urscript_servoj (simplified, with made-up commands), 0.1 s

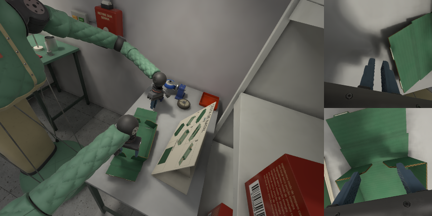R joints 55 33 -70 107 -119 97 -25, 697 -61 79, 1 0 -100, -100 -3 -1, 71. L joints 44 55 -57 103 75 -84 10, 716 330 49, -5 -19 -98, -50 -84 19, 14. Torso joints 757. Base. Camera 853 -424 774, -7 72 -69, 96 23 14
right: servoj([0.9533, 0.5740, -1.2166, 1.8718, -2.0772, 1.6994, -0.4320])
right: rq_move(91)
left: servoj([0.7694, 0.9630, -0.9873, 1.8036, 1.3054, -1.4663, 0.1662])
left: rq_move(224)
set_torso([0.757])
set_base([0.000, 0.000, 0.0000])

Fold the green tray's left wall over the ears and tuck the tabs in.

right: servoj([0.9449, 0.5689, -1.2227, 1.8613, -2.0796, 1.6911, -0.4344])
right: rq_move(145)
left: servoj([0.7147, 0.9673, -0.9359, 1.7913, 1.3492, -1.3976, 0.3652])
